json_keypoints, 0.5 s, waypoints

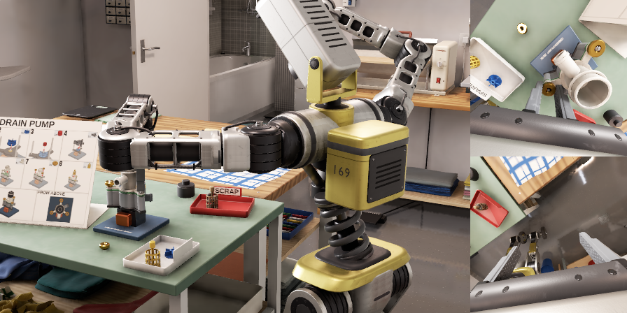R 370 -350 360, 0 0 -100, 0 -100 0, 110. L 467 243 139, 4 1 -100, 82 -57 3, 23. Base. Camera -962 1222 704, 71 -65 -27, -68 -74 0
{"right": {"points": [370.2, -350.1, 479.6, 370.2, -285.0, 359.6, 370.0, -415.0, 359.6]}, "left": {"points": [462.2, 242.1, 259.3, 484.2, 230.4, 140.0, 449.0, 255.1, 138.8]}, "base": [0.0, 0.0, 0.000]}

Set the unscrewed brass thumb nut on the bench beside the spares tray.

{"right": {"points": [370.1, -349.9, 479.6, 370.0, -284.8, 359.7, 369.8, -414.8, 359.6]}, "left": {"points": [462.4, 243.6, 261.0, 477.1, 245.6, 141.5, 457.6, 241.3, 140.7]}}
